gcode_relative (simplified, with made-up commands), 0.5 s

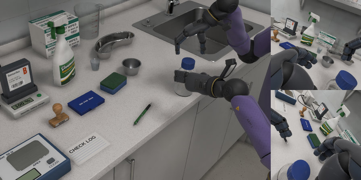R 408 -311 177, 0 0 -100, 100 -5 0, 74, tips 17 -4 106, 26 85 107, 7 85 107. L 416 -203 139, -8 -88 -47, -100 9 1, 83, tips 17 11 104, 26 -92 107, 7 -92 107. Camera 668 676 735, -6 -80 -60, -100 4 5

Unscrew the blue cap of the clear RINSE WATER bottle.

T1 G91 G1 X-0.1 Y-0.1 Z-1.6 A0.0 B0.0 C0.0 S74.6
T2 G91 G1 X-0.3 Y0.2 Z-0.7
